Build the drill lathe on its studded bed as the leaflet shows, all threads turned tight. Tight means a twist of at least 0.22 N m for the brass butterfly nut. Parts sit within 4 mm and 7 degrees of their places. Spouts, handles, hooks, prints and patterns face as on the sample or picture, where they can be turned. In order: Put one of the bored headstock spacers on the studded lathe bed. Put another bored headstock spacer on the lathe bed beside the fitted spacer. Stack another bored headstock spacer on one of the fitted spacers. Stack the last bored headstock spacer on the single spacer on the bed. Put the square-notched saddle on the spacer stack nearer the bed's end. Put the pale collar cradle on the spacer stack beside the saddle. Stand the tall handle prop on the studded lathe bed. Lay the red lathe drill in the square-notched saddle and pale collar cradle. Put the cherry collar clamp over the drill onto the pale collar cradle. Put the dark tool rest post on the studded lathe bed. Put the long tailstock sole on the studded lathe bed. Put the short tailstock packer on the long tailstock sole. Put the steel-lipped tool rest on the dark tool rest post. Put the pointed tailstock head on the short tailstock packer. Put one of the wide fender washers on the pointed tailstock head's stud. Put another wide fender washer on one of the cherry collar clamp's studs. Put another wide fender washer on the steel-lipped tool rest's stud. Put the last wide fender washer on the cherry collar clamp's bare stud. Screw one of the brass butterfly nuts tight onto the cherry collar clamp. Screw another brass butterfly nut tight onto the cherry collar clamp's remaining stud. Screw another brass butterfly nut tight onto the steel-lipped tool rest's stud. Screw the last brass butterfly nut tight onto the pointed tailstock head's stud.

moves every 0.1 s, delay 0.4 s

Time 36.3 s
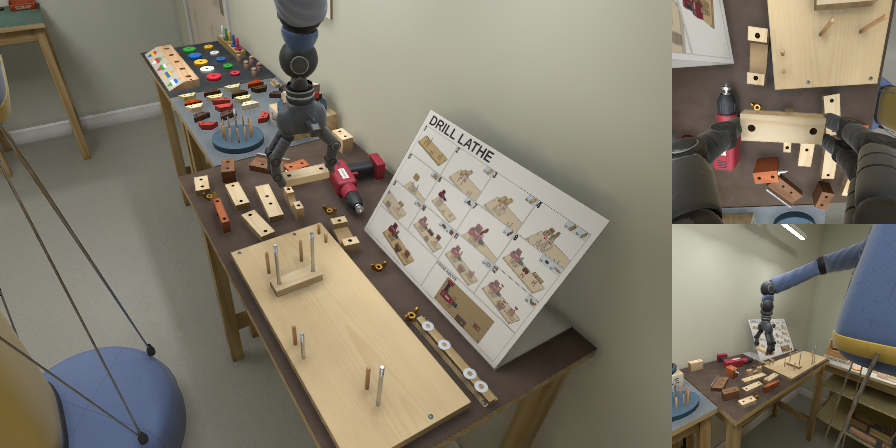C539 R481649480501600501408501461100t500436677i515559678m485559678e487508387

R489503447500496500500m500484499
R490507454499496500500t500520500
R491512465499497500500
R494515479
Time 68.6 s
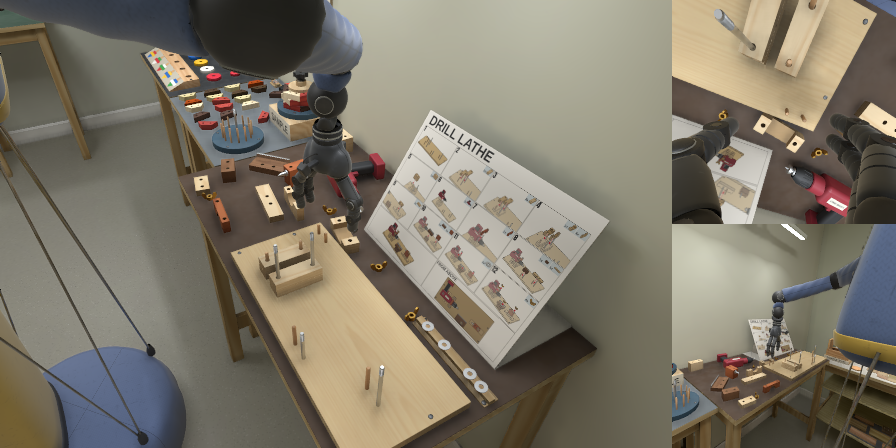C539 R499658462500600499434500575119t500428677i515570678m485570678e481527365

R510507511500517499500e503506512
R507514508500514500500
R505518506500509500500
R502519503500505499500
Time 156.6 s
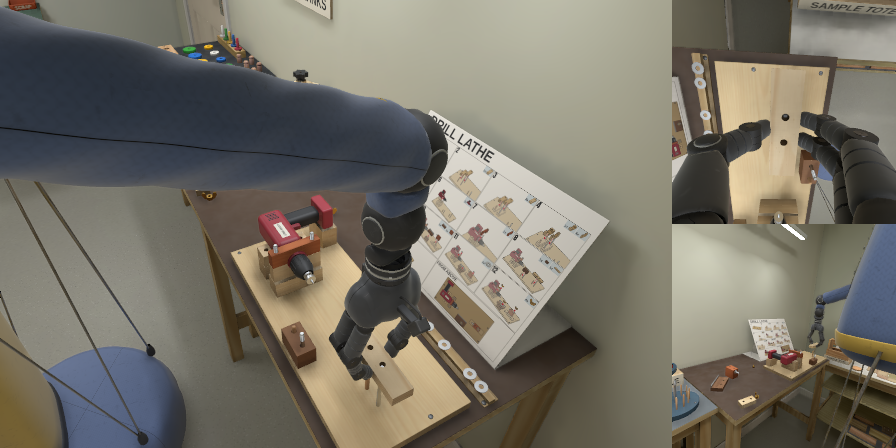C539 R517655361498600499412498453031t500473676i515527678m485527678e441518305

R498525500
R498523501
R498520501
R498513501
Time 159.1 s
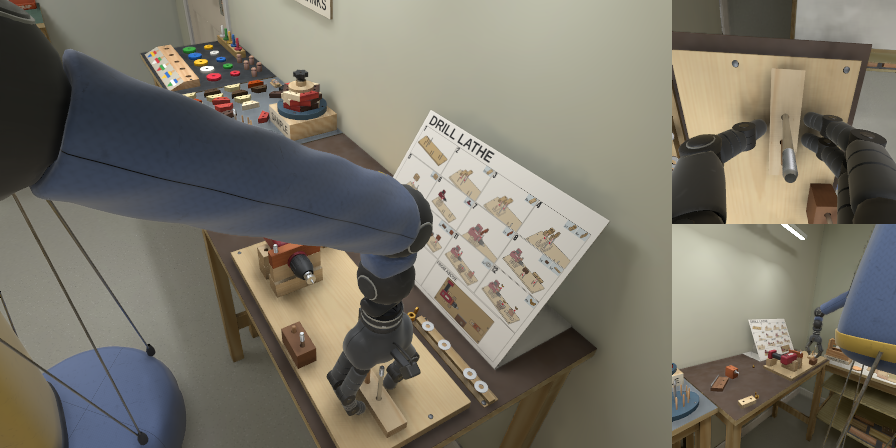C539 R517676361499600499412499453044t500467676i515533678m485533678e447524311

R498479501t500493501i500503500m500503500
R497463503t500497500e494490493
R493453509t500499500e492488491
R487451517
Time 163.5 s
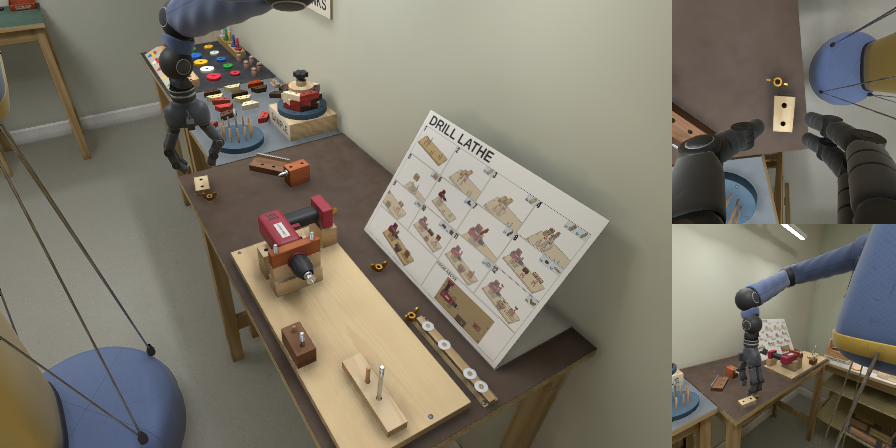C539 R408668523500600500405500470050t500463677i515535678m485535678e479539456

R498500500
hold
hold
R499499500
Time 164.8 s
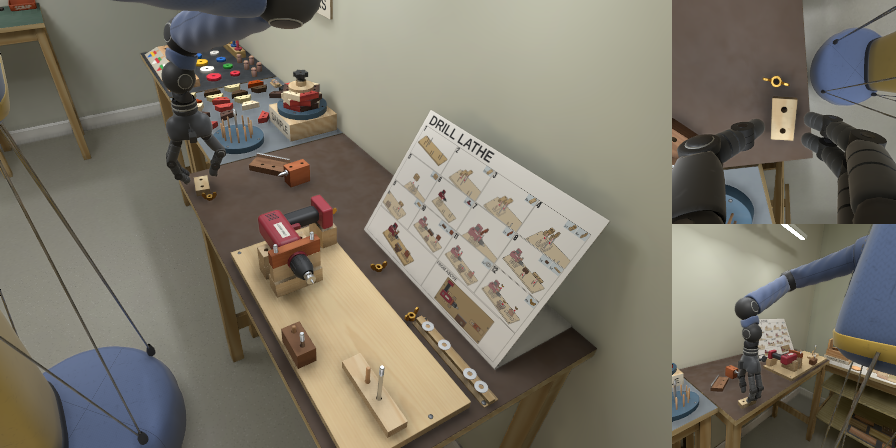C539 R408673523500600500405500470050t500463677i515535678m485535678e478543455

R499503500
R499507500
R499513500
R500517501
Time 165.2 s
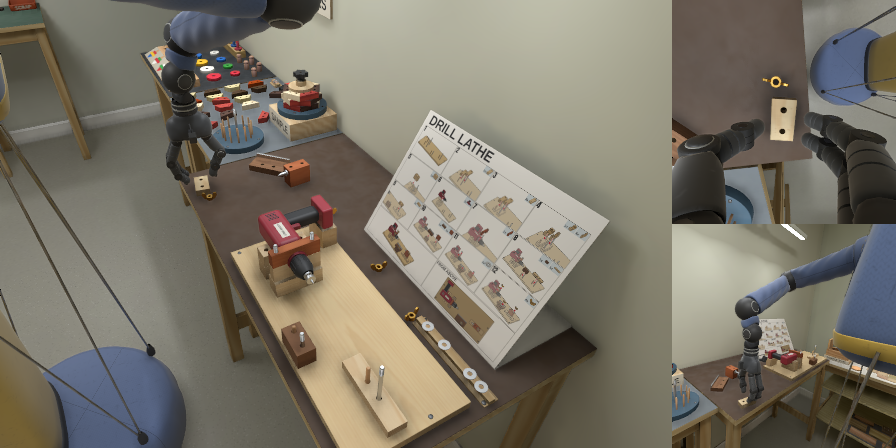C539 R408673523500600501405500470050t500463677i515535678m485535678e478543455

R499515501
R498511501e498505501
R498505500e499501501
Re500501499
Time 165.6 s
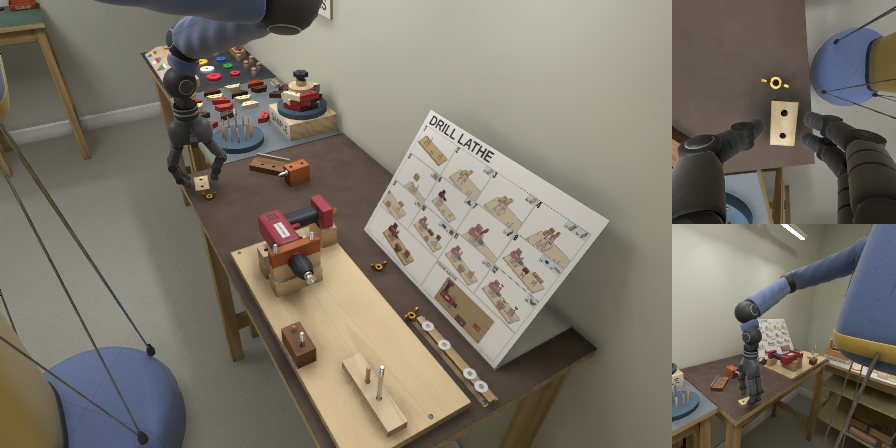C539 R408678523500600500405500470050t500463677i515535678m485535678e478547455

R499501500t500509500i500492500m500492500
Rt500512500i500488500m500488500
Rt500512500
Rt500505498i500497499m500497499
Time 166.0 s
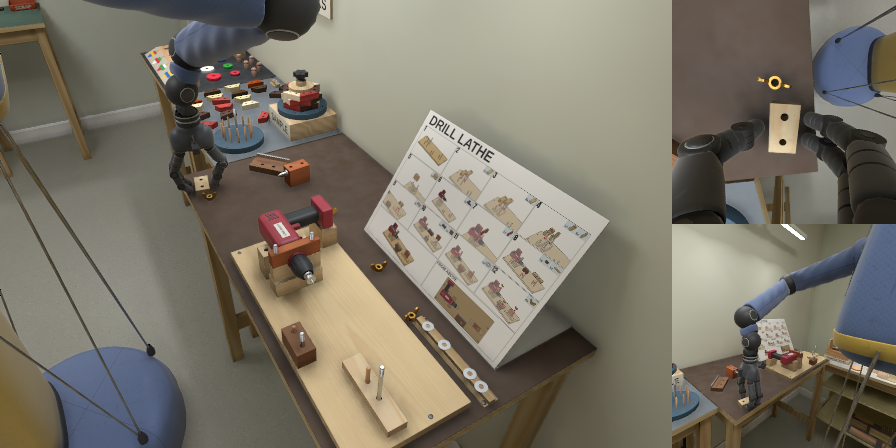C539 R408681523500600500405500470050t500463677i515535678m485535678e477548456

Rt500513495i500492497m500492497
Rt500522492i500486495m500486495
Rt500523491i500484495m500484495
Ri500484495m500484495
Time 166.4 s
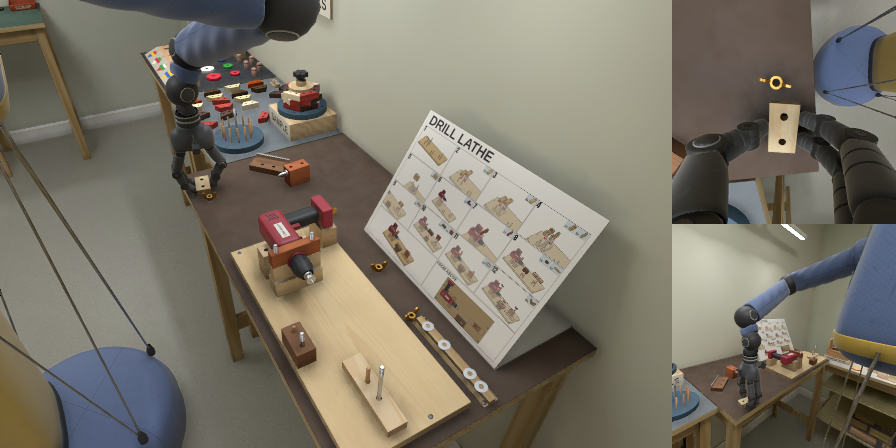C539 R408681524501600501405501470034t500470677i515527678m485527678e477548456

Rt500522492i500483495
Rm500483495
hold
R498498499
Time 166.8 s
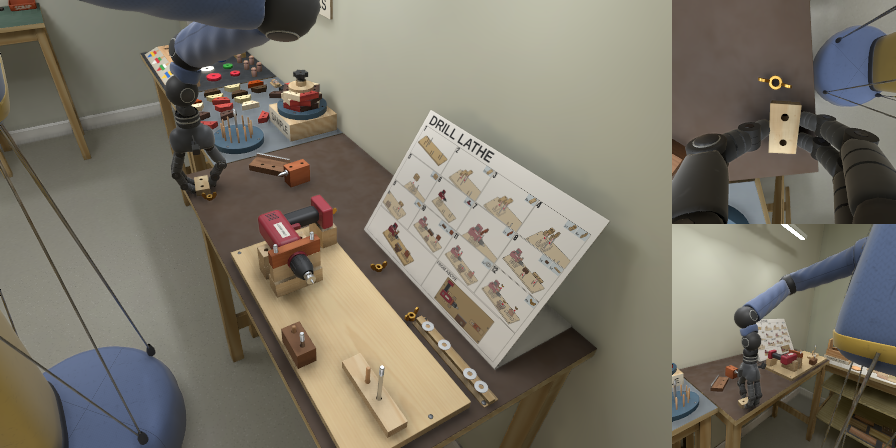C539 R408681524500600501405500470032t500473676i515527677m485526677e477548456

R498493499
R499483499
R500471499
R504464492
R511461483
R518462472e515468466
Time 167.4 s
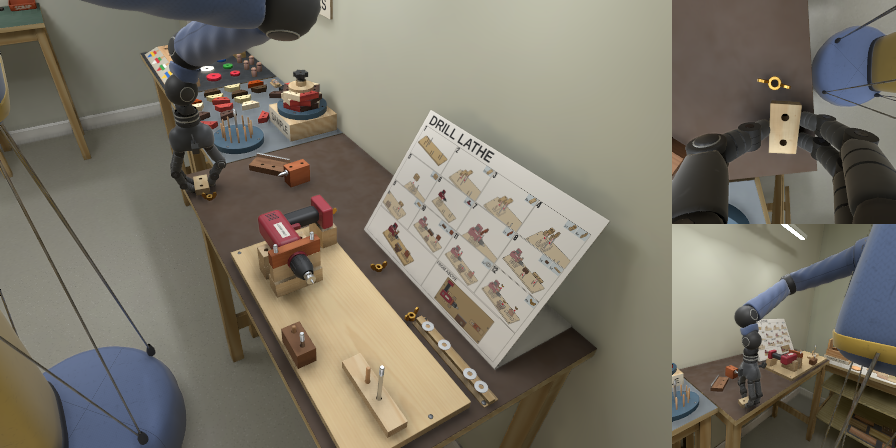C539 R408678523500600501405500470032t500473676i515527677m485527677e478546455

R522464466499499500500e516467458
R524465462499498500500e515470450
R525466460e513471445
R525467460499499500500e510471444
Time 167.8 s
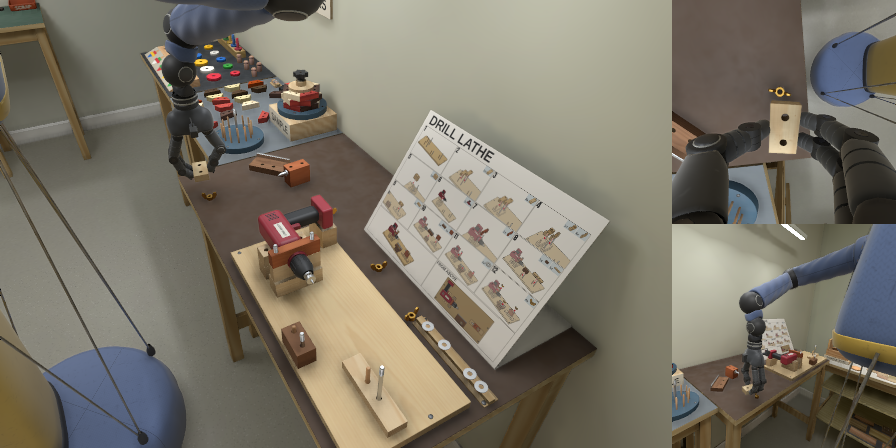C539 R414661515501600501405501470032t500473676i515527677m485527677e483535447

R525467461499499500500e507471442
R526470461499498500500e505473438
R527473459e501476435
R528479456499498500500e497481432
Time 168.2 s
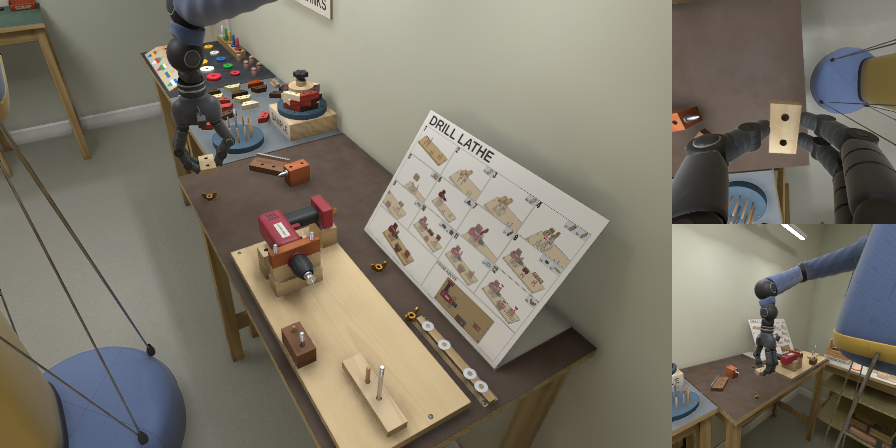C539 R423649500500600501405501468032t500473676i515527677m485527677e488522425

R530485455
R529492453499498500500
R530496454
R530498454500499500500e482498432
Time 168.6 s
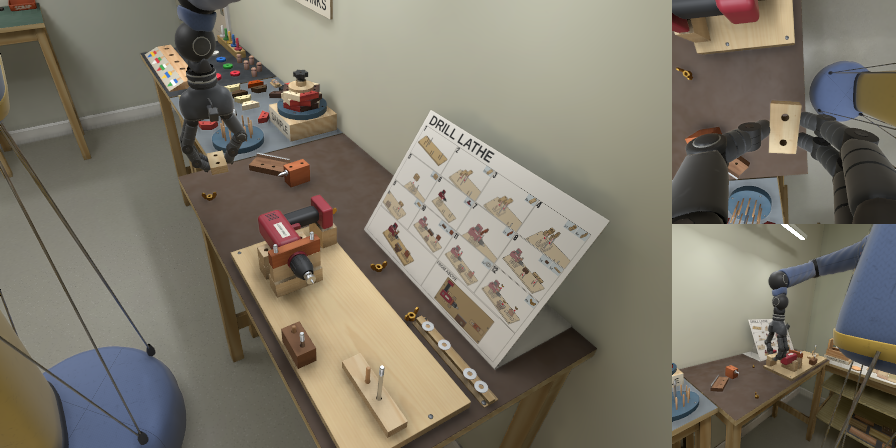C539 R437638480500600501406501465031t500473676i515527677m485526677e489512399

R530499454500498499500e479497434
R530499454e476497436
R530500453499499500500
R530498454499499500500
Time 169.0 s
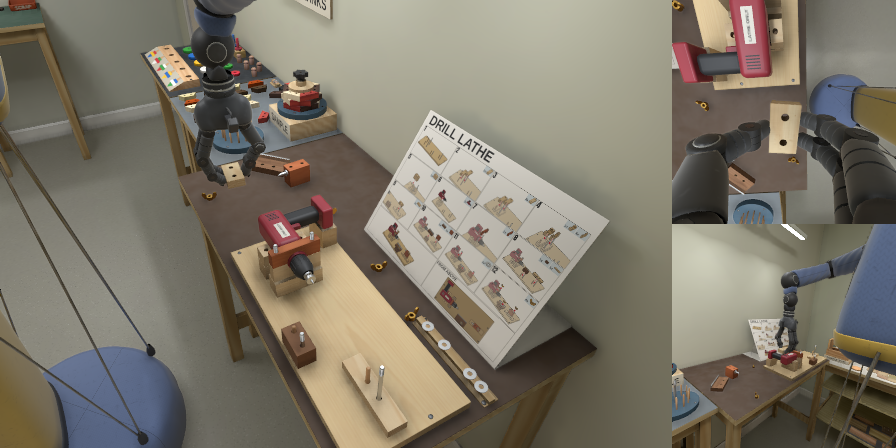C539 R449636463500600500407500464031t500473676i515527677m485526677e483510370

R530498453500498499500
R530499454500498499500
R530499453e468502453
R530498454499498500500e470501459
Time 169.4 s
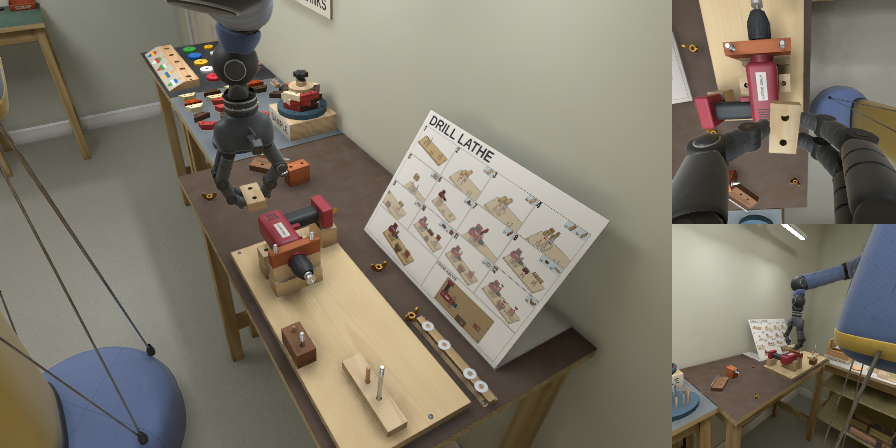C539 R462637443500600500408500461031t500473676i515527677m485526677e473509344

R531498454e470503461
R531499454500498499500e470505465
R530499454
R530499453499499499500
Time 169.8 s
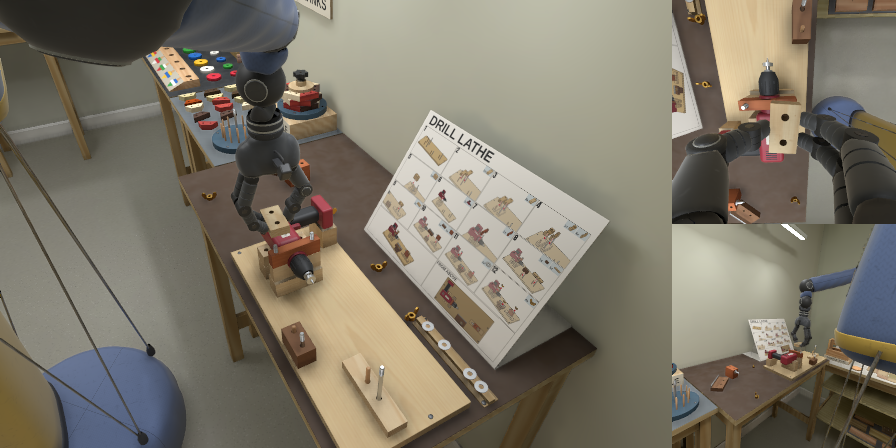C539 R477636420500600501409500458031t500473676i515527677m485526677e460510324

R530498453499498499500
R530499454
R530499454500499499500
R531498454499499499500
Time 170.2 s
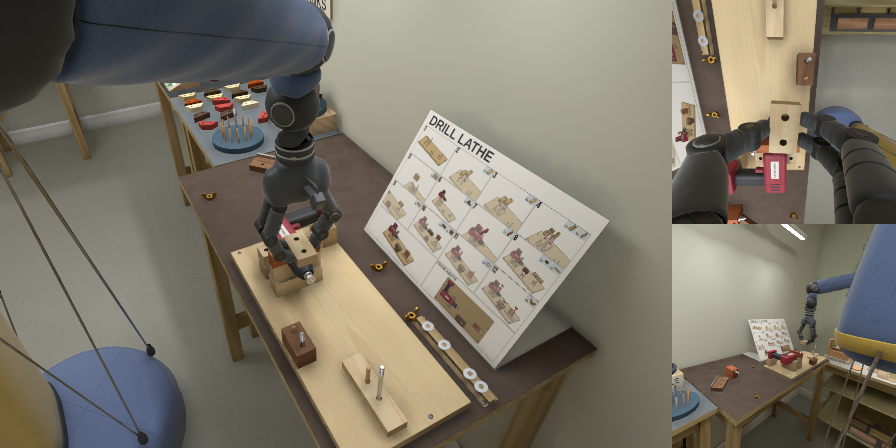C539 R489637403500600501410500457031t500473676i515527677m485526677e448512311

R530498453499498499500
R529501455
R527504459500498499500
R522509466
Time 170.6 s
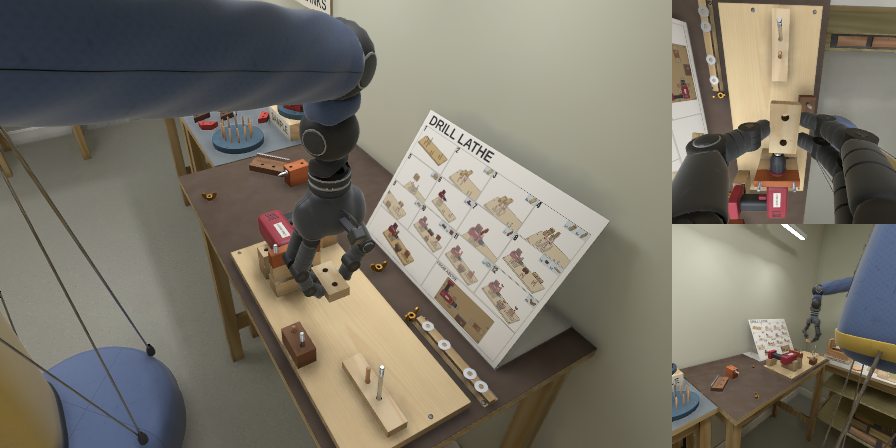C539 R502637383500600501411501455031t500473676i515527677m485526677e439514303

R516513475
R510514485499500499500
R504513494
R500511499t500521493
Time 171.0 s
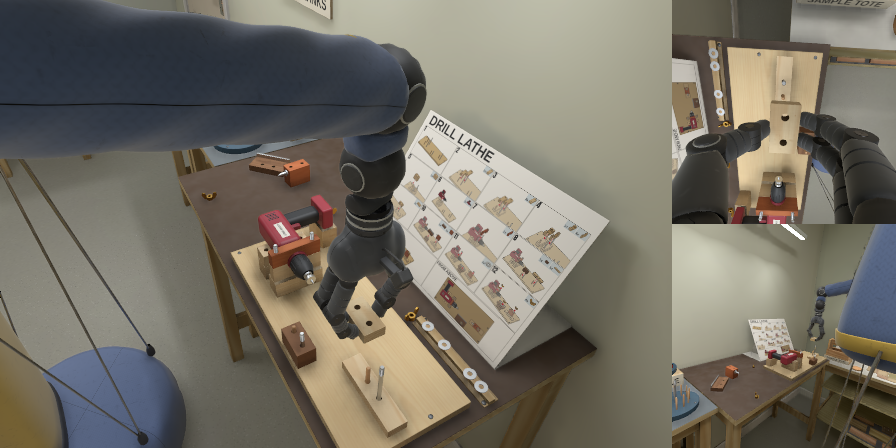C539 R514639365500600501412501452031t500473676i515527677m485526677e435515300

R498508500
R498505500
hold
R498499501
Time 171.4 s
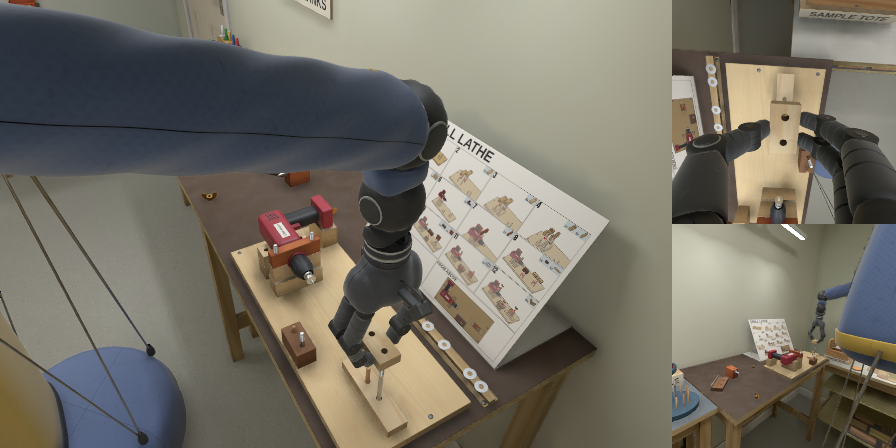C539 R517646361500600500412501452032t500473676i515527677m485526677e437516301

hold
hold
hold
hold
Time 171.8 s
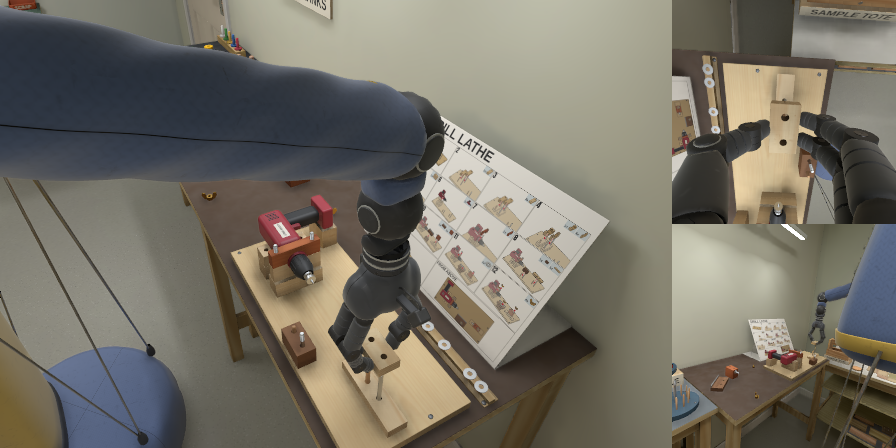C539 R517647361501600500412501452032t500473676i515527677m485526677e437516301

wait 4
R498499501500499501500
R498501501
R498502501
R498504500
R498505500
R499508500
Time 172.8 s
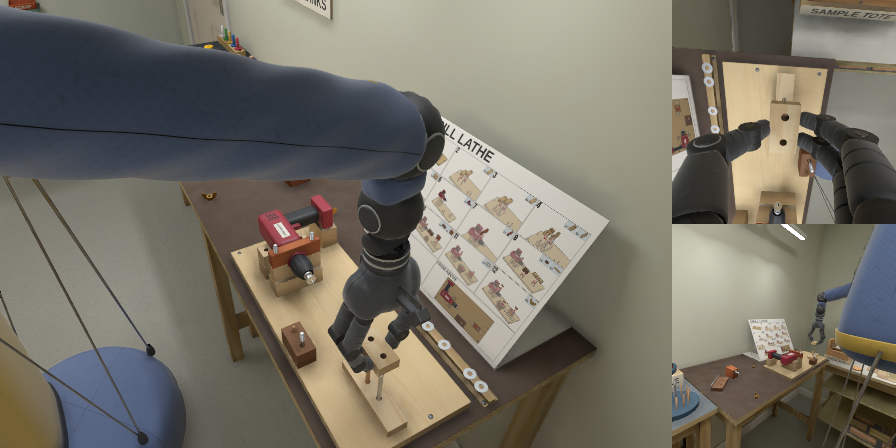C539 R517648361500600500412500452032t500473676i515527677m485526677e438516302

R499512501
R498518501
R498523500
R499525500
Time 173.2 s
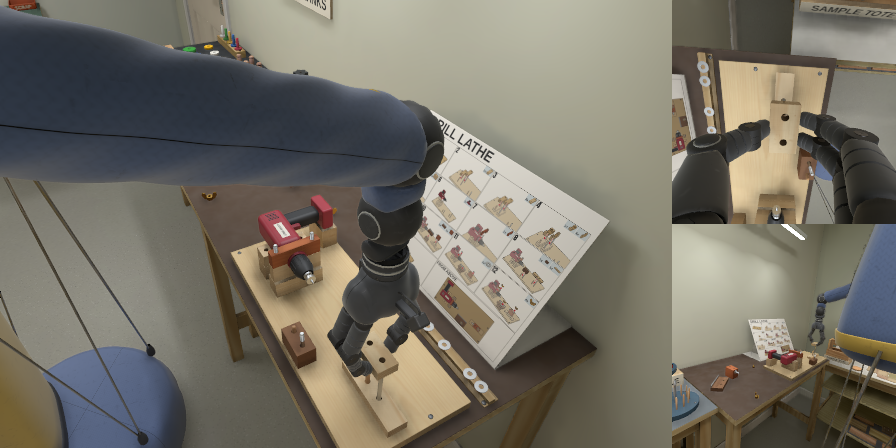C539 R517651361500600500413500452032t500473676i515527677m485526677e439516302

R498526500
R498525500e514503512
R498522500
R499515501
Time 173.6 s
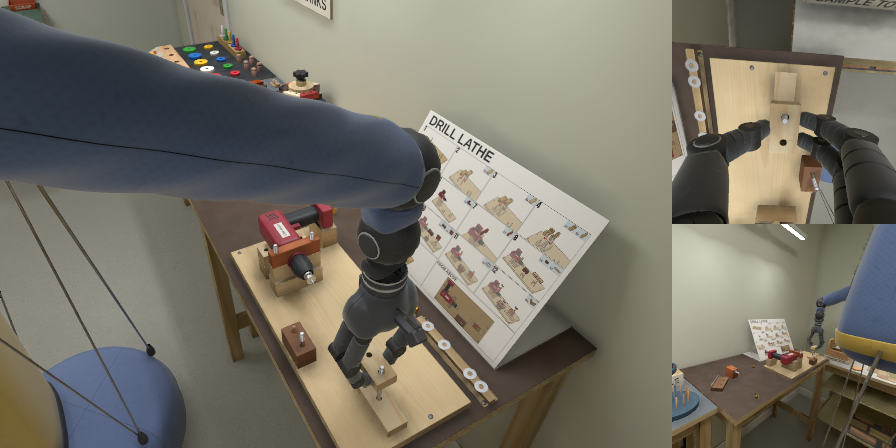C539 R517660361500600500413500452032t500473676i515527677m485526677e442518305

R497510500
hold
R498500500
hold
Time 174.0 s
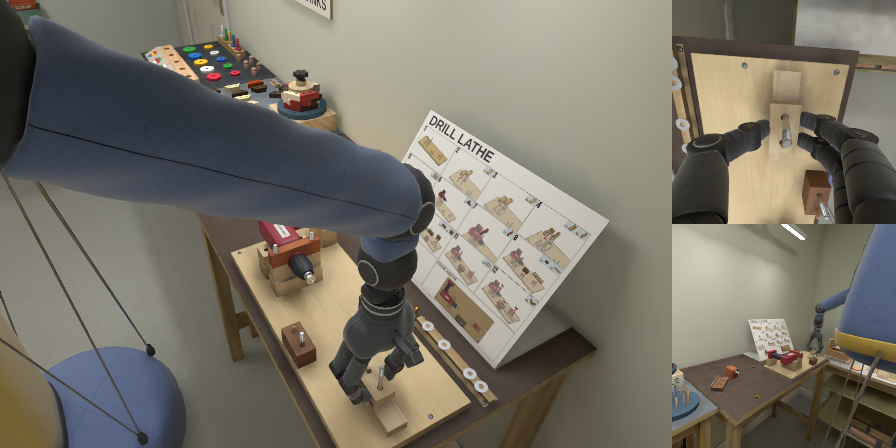C539 R517670361499600500413500452032t500473676i515527677m485526677e446519309

hold
R499499501t500516495i500487496m500487496
Rt500505499i500495499m500495499
Rt500499500i500501500m500501500
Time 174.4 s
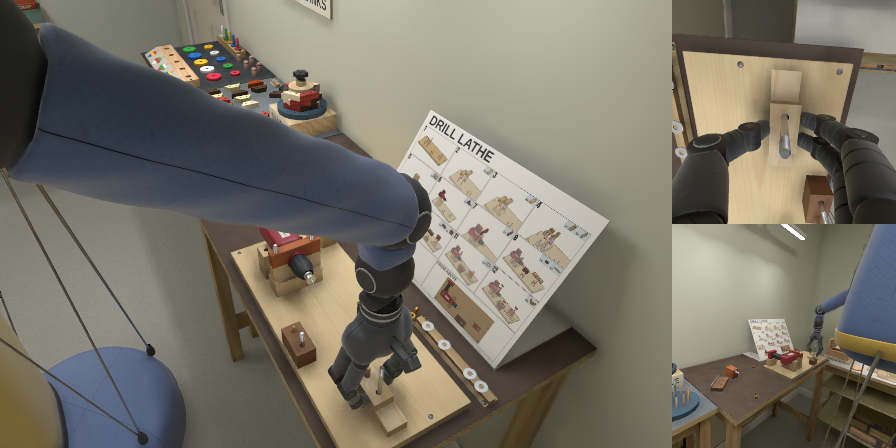C539 R517672361500600500413500452032t500473676i515527677m485526677e446519309

Rt500498500i500502500m500502500
Rt500497500i500503500m500503500
Rt500496500i500504500m500504500
Rt500495500i500505500m500505500
hold
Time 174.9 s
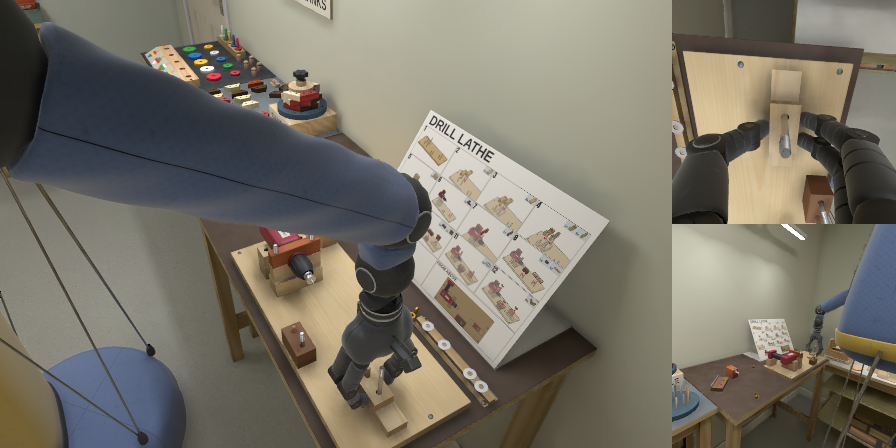C539 R517672361500600500413500452036t500470676i515529678m485528678e446519309

hold
hold
hold
hold
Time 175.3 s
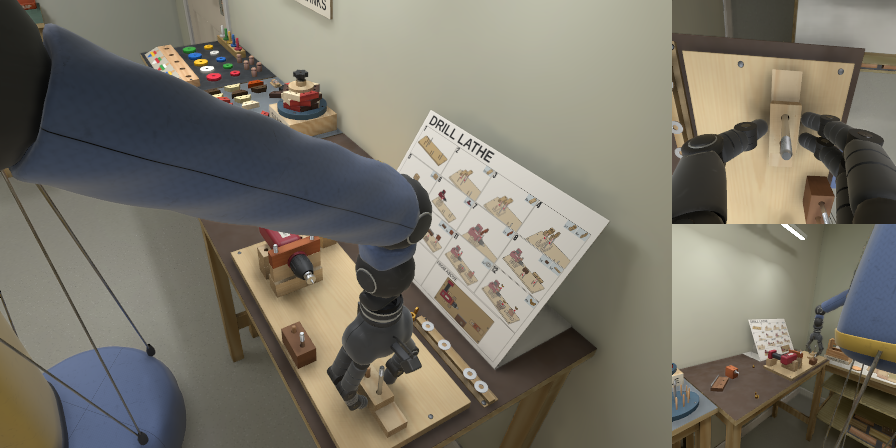C539 R517672361500600500413500452046t500465676i515534678m485533678e446519309

R499492500
R498484500t500498500i500502500m500502500
R498470502
R497458505500499500500t500496500i500504500m500505500
R494451515500498500500
R491452525500497500500t500496500i500504500m500504500
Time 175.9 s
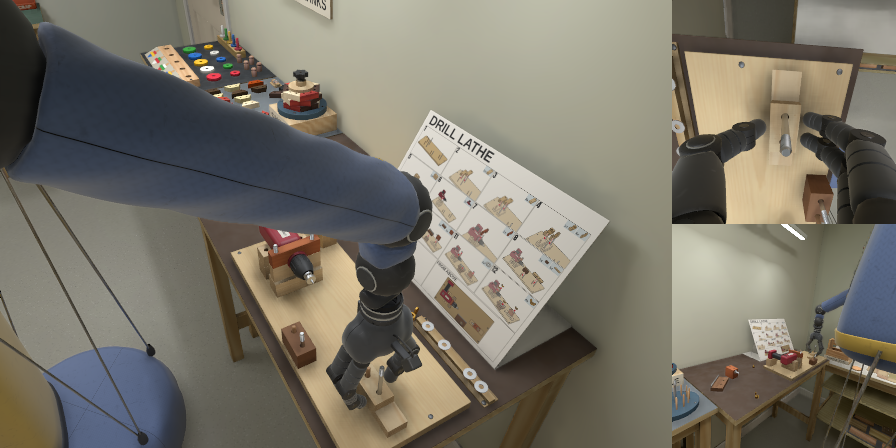C539 R517669361500600500413500451047t500465676i515534678m485534678e445519308

R487457536499496501500t500496500i500504500m500503500
R484465543499496501500t500495500i500505500m500504500
R483474550500495501500t500496500m500504500
R481482553500494501500t500496500i500504500m500505500e521494518
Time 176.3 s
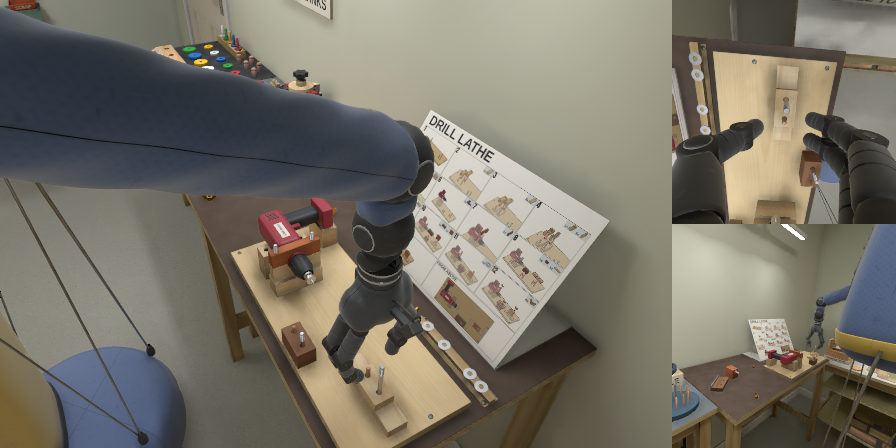C539 R515651367501600501414501449055t500461676i515538678m485538678e440516303

R480490554500494501500t500497500e524495522
R480494554500494500500e525496524
R479498554500494500500e526497527
R479498554500494501500e528496530
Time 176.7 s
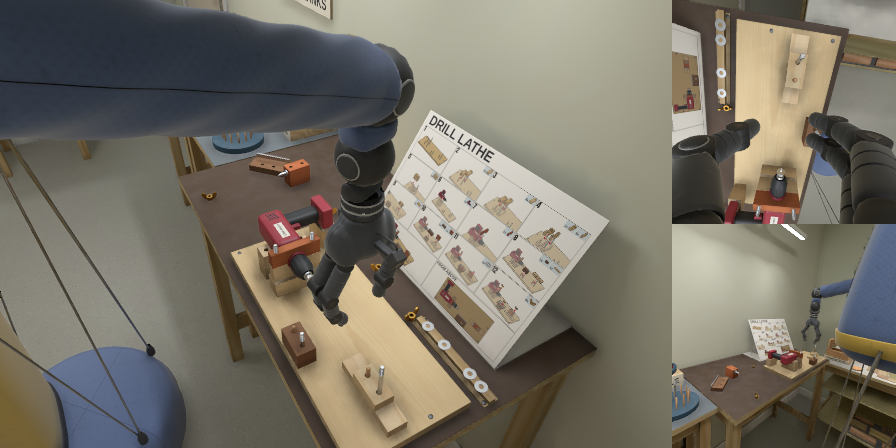C539 R508640386500600500418500443064t500456676i515542678m485542678e445514308

R480498555501494501500e527498532
R480498555501494500500e526500533
R480498554500494500500e527499536
R480498554500494500500e527499540
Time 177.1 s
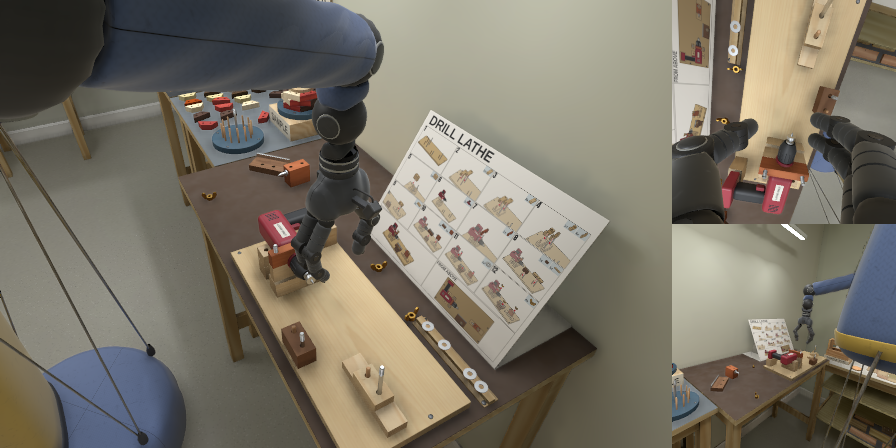C539 R500639408500600500423500437068t500454676i515544678m485545678e456512320

R480499554501494500500e525499541
R479499554501494500500
R480498554501494500500
R480498554500494500500
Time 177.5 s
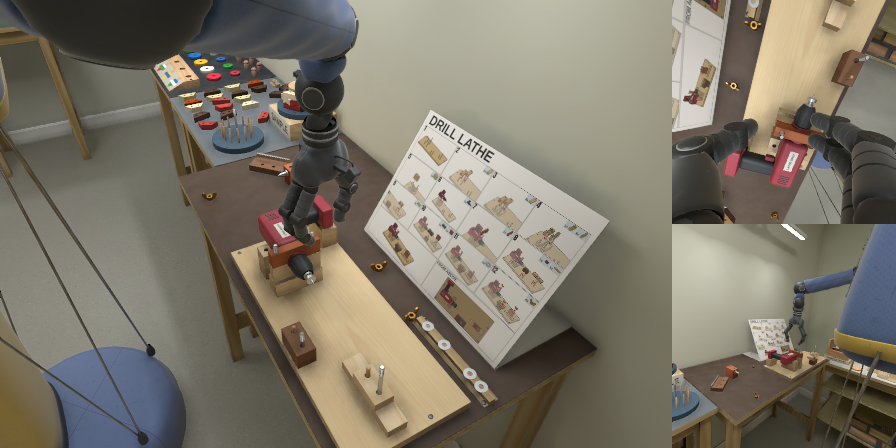C539 R493639431500600500429500430068t500454676i515544678m485545678e468512336

R480499553500494500500e521502548
R480499554500494500500e519501550
R480498554501495500500e516500551
R480499554501495500500e514503550
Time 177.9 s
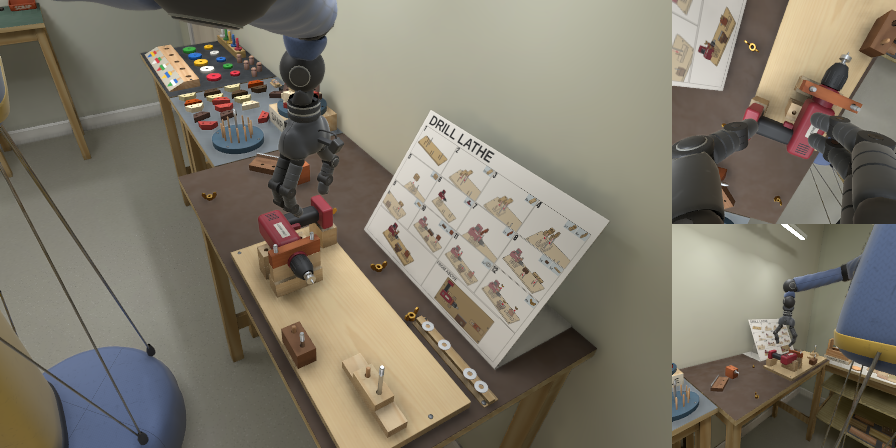C539 R485639454500600500435500424068t500454676i515544678m485545678e478512355

R481497554501494500500e512501551
R480499554500494500500
R480498554500494500500
R479499554500494500500
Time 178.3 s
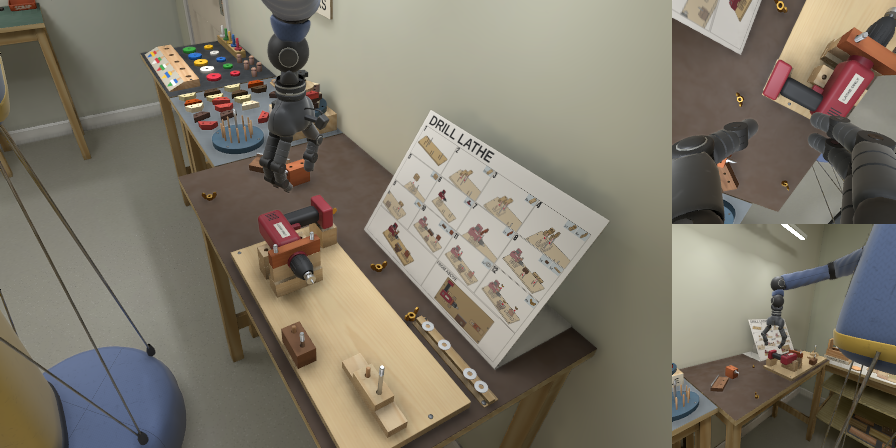C539 R477639477500600500441500419068t500454676i515544678m485545678e485512378

R480499553501494500500e503502552
R480499554501494500500
R480498554501494500500
R480499554500494500500
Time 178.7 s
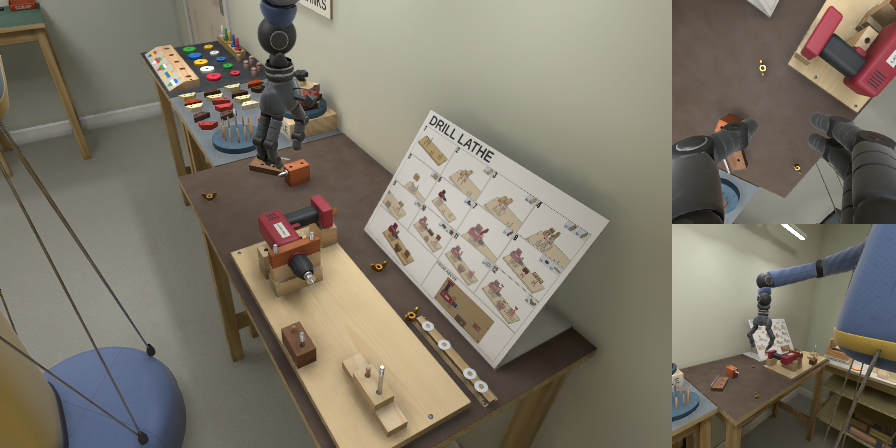C539 R469639500500600500449500414068t500454676i515544678m485545678e489513402

R481504553500494499500
R481511552501494499500e492510554
R482523547501495500500
R484532541501496500500
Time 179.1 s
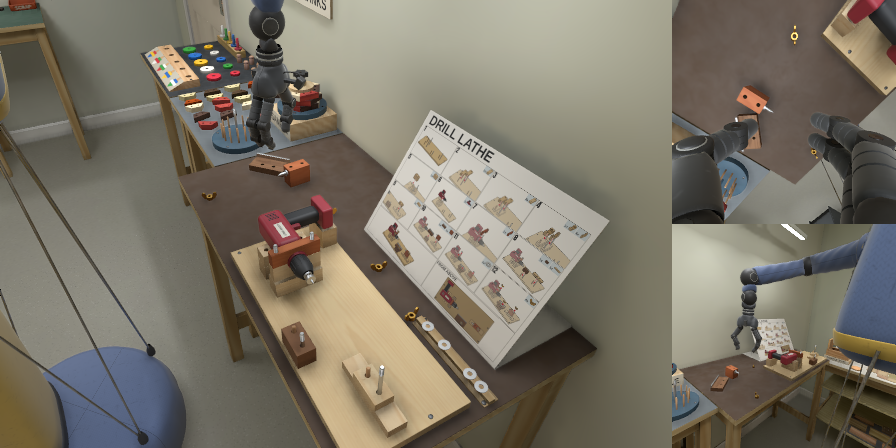C539 R461640522499600500456500410068t500454676i515544678m485545678e488514426

R488538532501497500500
R491542522501497499500
R494540512
R496534505e494522508
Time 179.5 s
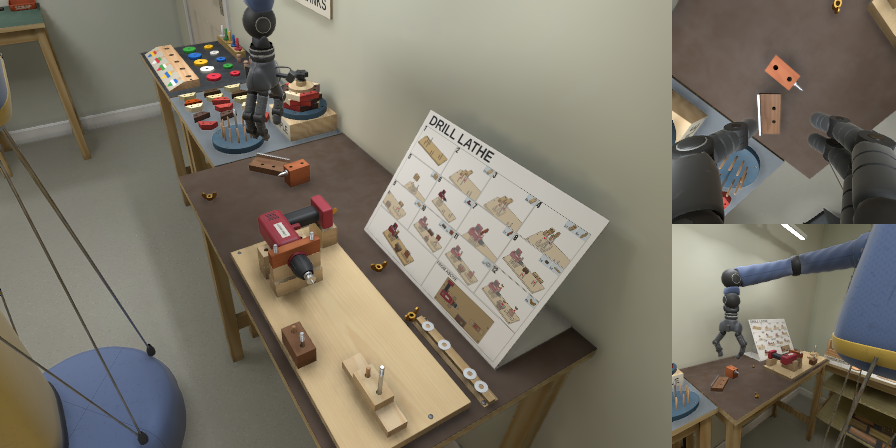C539 R454649542499600500463500407068t500454676i515544678m485545678e484520448

R498524501
R499515500
R499509499
R499503500
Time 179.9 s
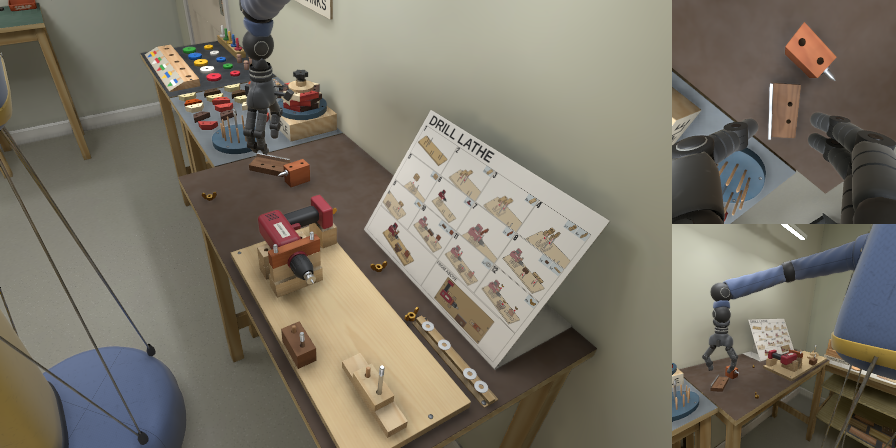C539 R452667549500600500466500406068t500454676i515544678m485545678e480531456

R499500501500500500500
hold
R498498500
hold
